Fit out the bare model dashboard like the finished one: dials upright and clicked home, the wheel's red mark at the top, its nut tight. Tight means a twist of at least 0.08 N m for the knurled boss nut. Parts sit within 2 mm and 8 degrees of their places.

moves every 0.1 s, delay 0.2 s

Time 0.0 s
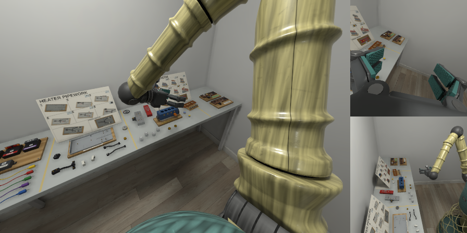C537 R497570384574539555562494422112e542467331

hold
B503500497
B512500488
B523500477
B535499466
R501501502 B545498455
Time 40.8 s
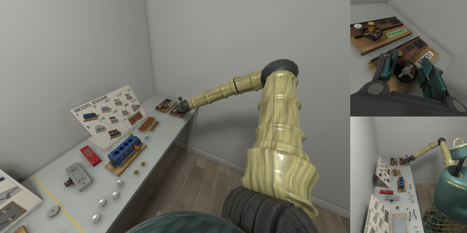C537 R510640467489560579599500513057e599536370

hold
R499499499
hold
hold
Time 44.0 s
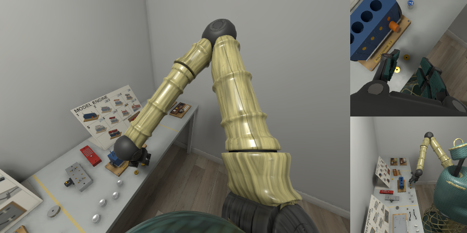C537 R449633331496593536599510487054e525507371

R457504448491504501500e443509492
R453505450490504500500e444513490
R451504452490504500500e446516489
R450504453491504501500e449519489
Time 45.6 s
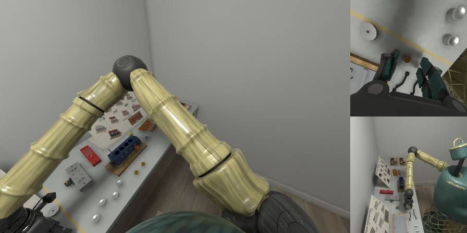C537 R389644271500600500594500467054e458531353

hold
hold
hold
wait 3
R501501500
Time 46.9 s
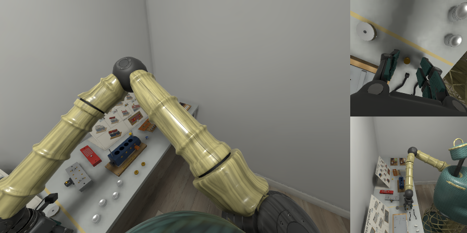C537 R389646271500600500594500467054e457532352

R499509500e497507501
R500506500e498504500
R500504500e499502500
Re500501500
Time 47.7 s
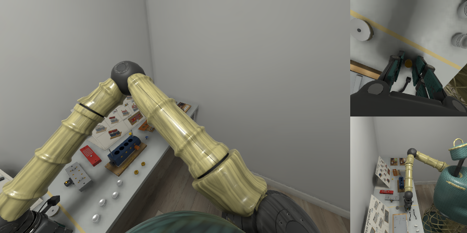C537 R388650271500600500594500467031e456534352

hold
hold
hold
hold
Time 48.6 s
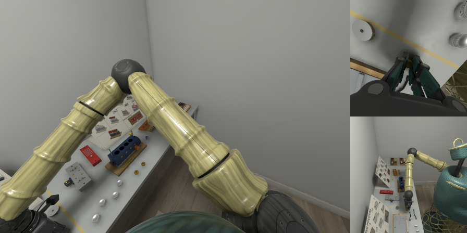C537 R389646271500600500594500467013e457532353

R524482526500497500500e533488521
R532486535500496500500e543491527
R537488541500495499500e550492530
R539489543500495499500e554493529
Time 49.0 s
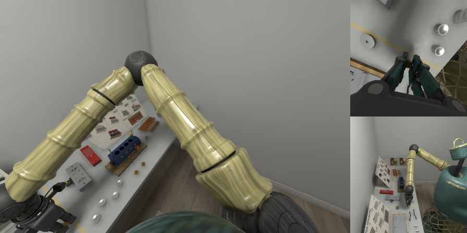C537 R399638282499600500596501471013e472527361

R539489544500495499500e557494527
R539490544501495499500e560496525
R539489544501495499500e561498521
R538489543500495499500e562499518
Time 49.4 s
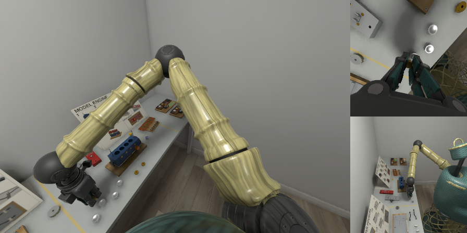C537 R416633301499600500598501478013e497524374

R537490543500495499500e564501516
R536492546500494499500e564504513
R534494547501494499500e563506510
R532495549501494500500e562508507
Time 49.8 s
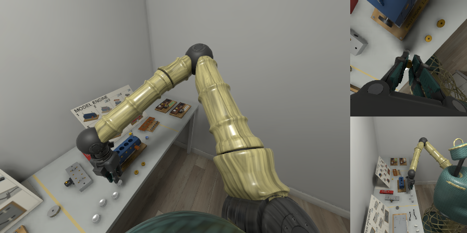C537 R432629320499600499599500487013e526525381

R530496549500494499500e558510504
R529498551500494499500e556513502
R527500552501493499500e552514500
R526500553501493500500e548514498
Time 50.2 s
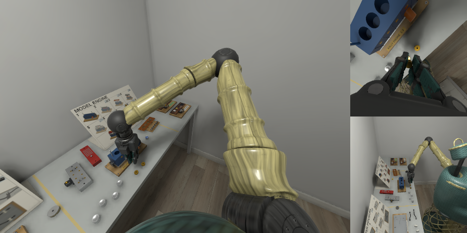C537 R446627342499600499600501496013e553530383

R526500554501493499500e544515497
R525501554501493499500
R525501554500493500500
R526501554500493500500e534512493
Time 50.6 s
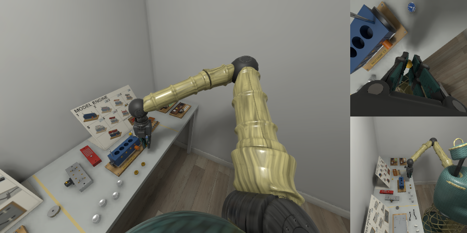C537 R458628365500600500600500507013e573537381

R525500553501493499500e529515495
R525501554501493499500
R525501555501493500500
R526500554501493500500
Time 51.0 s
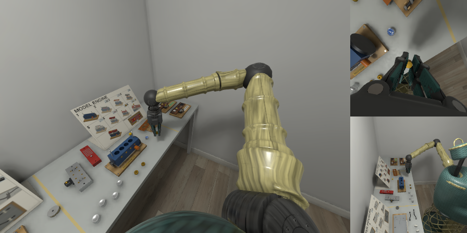C537 R470628389500600499598500517013e587543378

R526500554501493500500e517510495
R525501554501493499500e513511497
R524501553501493499500e507509499
R525500554501493500500e506507499
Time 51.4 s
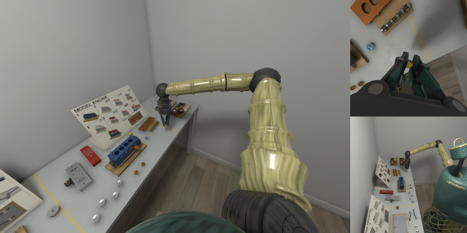C537 R482629412499600499596501528013e594547376

R525500554501493500500e503506500
R525500554501493500500e499506502
R525500555501493500500e496504503
R524500554501493500500e492504505
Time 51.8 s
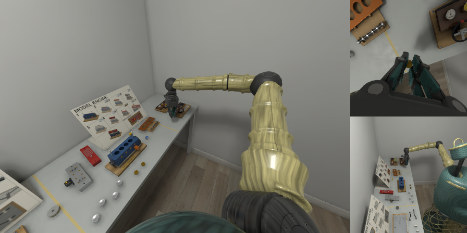C537 R494629436499600499592501538013e596550376

R524500552501493500500e490504506
R522502547501494499500e489504506
R518503541501495499500e488504506
R512506530501496500500e490507506
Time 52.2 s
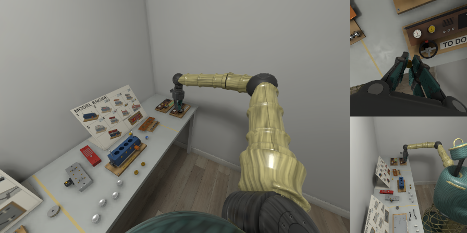C537 R505630458499600499588501547013e593552378

R507509519501497500500
R503512509
R500512503
R499508500
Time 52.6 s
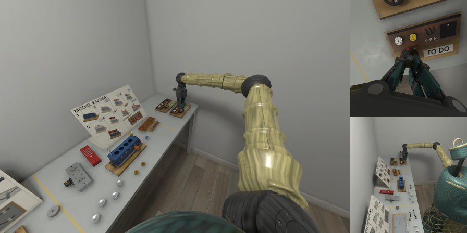C537 R510634467500600499586501551013e589555380

R499505499
hold
hold
hold
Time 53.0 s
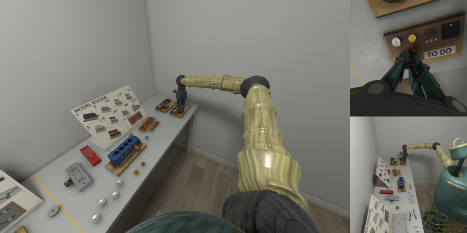C537 R510637467500600500586500551013e589556380

hold
hold
R499499499
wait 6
R500501499
R501504499
R501506500
R500507500
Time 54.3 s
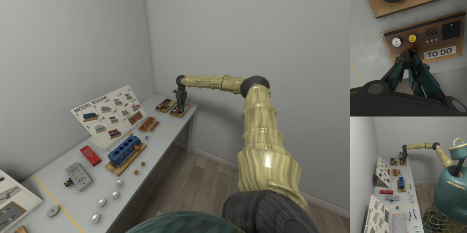C537 R510637467500600500586500551013e589556380

R499505499
R499505499
hold
R499501500
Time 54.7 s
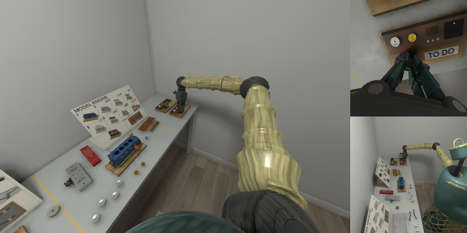C537 R510640467500600500586500551013e589557381

hold
hold
R499501500500508500500
R499501500500518500500
R499501500500532500500
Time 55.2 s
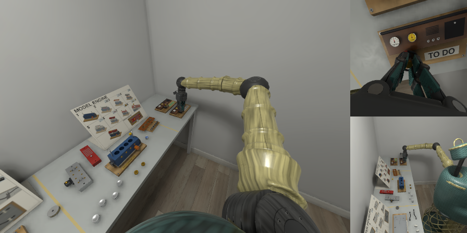C537 R510640467500600500588500547013e589556381

R499501500500544500500e495488500
R499501500500551500500
R499501500500552500500
R499501500500551499500e496494500
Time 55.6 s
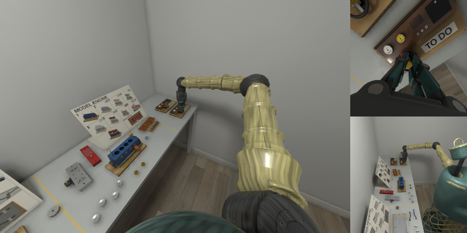C537 R510640468500600500599500489013e588552381

R499501500500551499500
R498501500500551500500e497495500
R498501500500552500500
R499501500500552500500e496493500
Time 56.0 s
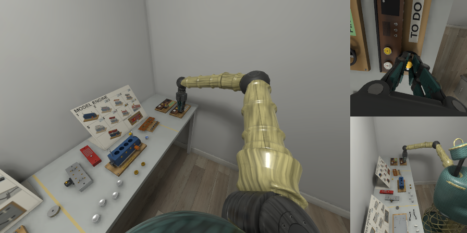C537 R510640467500600500563500423013e586550380

R499501500500551500500e497495500
R499501500500551499500
R499501500500552499500e495494500
R498501500500552500500
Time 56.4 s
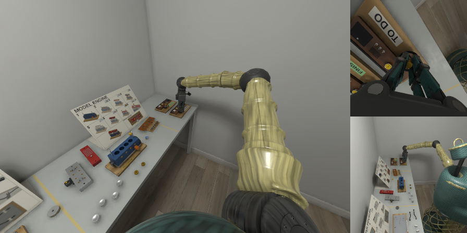C537 R510640467500600500491500400013e585546380

R499501500500552500500
R499501500500551500500e494491500
R499501500500552500500e496494500
R499501500500551500500
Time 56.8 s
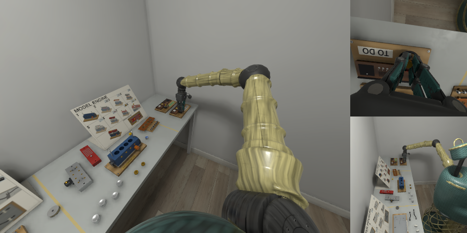C537 R510640468500600500423500436013e583543380

R499501500500552500500e493492500
R498501500500552500500
R499501500500551500500e492491500
R499501500500551500500
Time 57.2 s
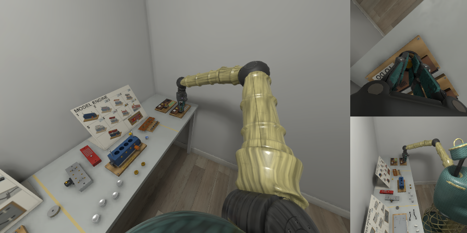C537 R510640468500600500400500508013e580539380

R499501500500553500500e491490500
R499501500499554500500
R499501499500554500500e489488499
R499502499500554499500
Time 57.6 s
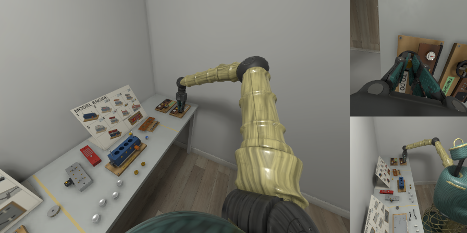C537 R510640468500600500435500576013e576534379

R499502499500554499500e487488499
R499502499500554500500
R499502499499554500500
R499502499499550499500e483488499
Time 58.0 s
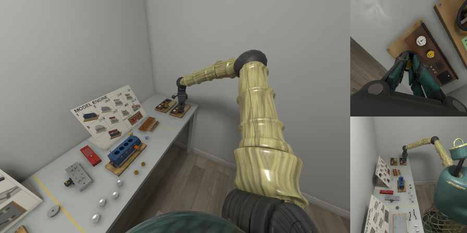C537 R510640468500600501511500599013e571528378

R499502499500531499500
R499502499500511500500
hold
hold
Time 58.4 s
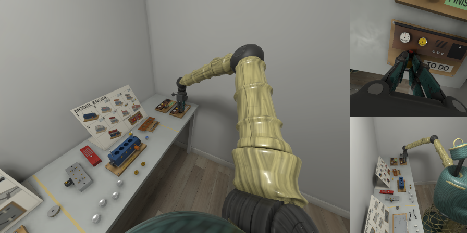C537 R510640468500600500556500583013e567525378

R499502499500493500510
R499502499500482500509
R499502499500466500500e511511502
R499499500500453500500
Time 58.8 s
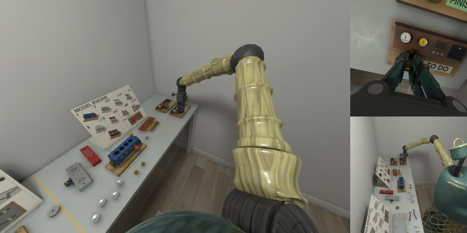C537 R510641467500600500545500589023e567525378

R500499500500447501500e516515502
R500500500500447500500
R500500500500447500500e514515502
R499499499500447500500
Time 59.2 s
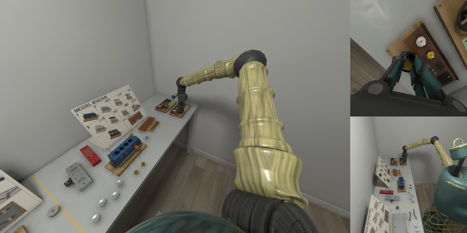C537 R510640467500600500471500596022e573531379

R500499499500447501500e512513501
R500499499500447501500
R499499500500447500500e509513501
R499499500500448500500
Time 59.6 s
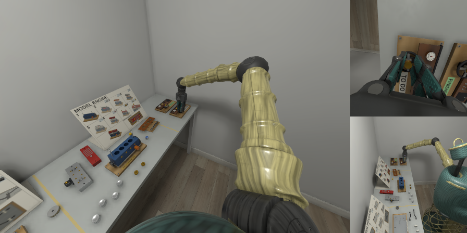C537 R510640467499600500411499545022e579537379

R500500500500449500500
R499499499500449500500e507511501
R499500499500449500500
R500500500500449500500
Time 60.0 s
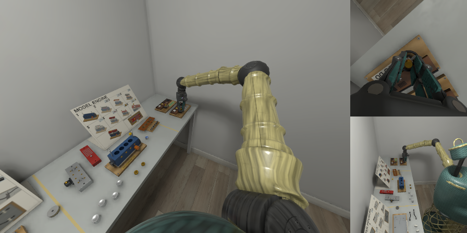C537 R510640467500600500405500469022e582541380

R500499500500450500500e506508500
R499499499500449501500
R499500499500449501500
R500499500500450500500e505509500
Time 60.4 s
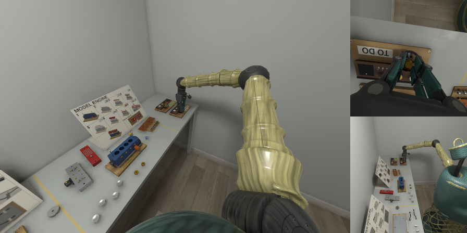C537 R510641467500600500455500411022e584545380

R500499499500449500500
R500500499500449500500
R499499500501449500500e503505500
R499499499500449501500
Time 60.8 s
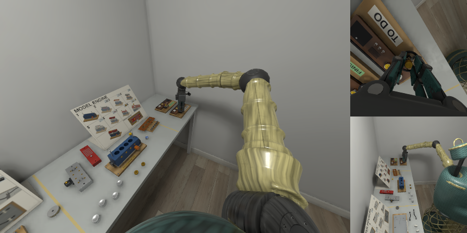C537 R510641467500600500530500404022e585548380

R500500499500450501500e505508500
R500499500500449500500
R500499500500449500500e503507500
R498499499500449500500
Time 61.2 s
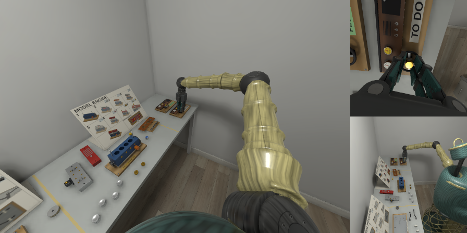C537 R510641467500600500588500453022e587551380

R500500499500449500500
R499499500500449500500e502505500
R499499499500453500500
R500499499500470501500
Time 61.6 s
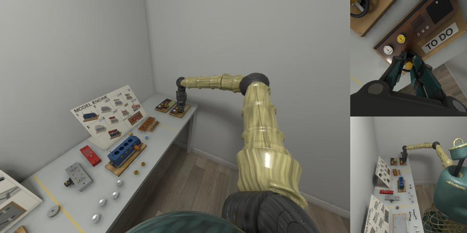C537 R510640467500600500596500528022e588553381

hold
R500500499500499500500
hold
hold
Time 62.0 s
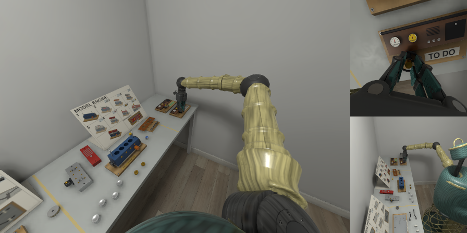C537 R510640467500600500585500552022e588554380

hold
R499499500500508500478
R499499500500518500500e500500500
R499499499500532500500e497493500
R499499499501544500500e490479500
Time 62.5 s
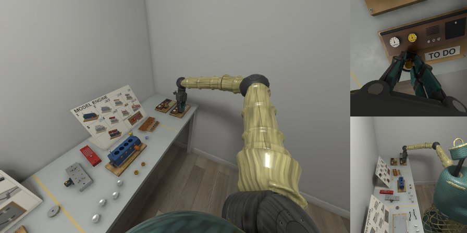C537 R510641467500600500590500545017e588554380

R499499500500550499500e487473498
R499499500500551499500
R499499500500551500500
R499499500500552500500e495491499
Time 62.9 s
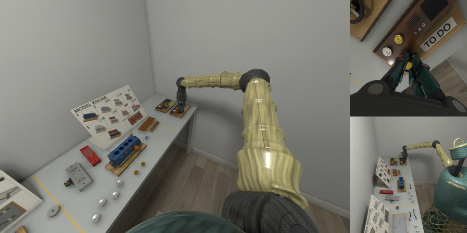C537 R510641467500600500598500480013e584545380

R499499500500552499500
R499499500500551499500e494492500
R498499500500551499500
R499499500500551499500
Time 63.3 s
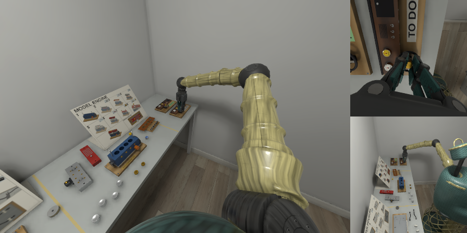C537 R510640467500600500555500416013e582541380

R499499500500551499500e493491499
R499499499500551499500
R499499499500551500500
R499499499500552500500e490488499
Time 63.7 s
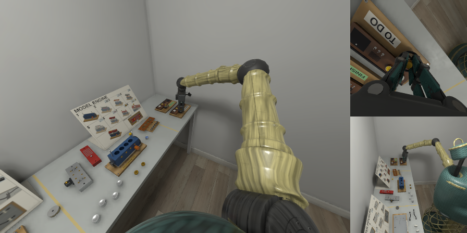C537 R510641467500600500480500402013e579537379

R498499499500553499500
R499500499500554499500e488488499
R498500499500554500500
R499500499500554500500
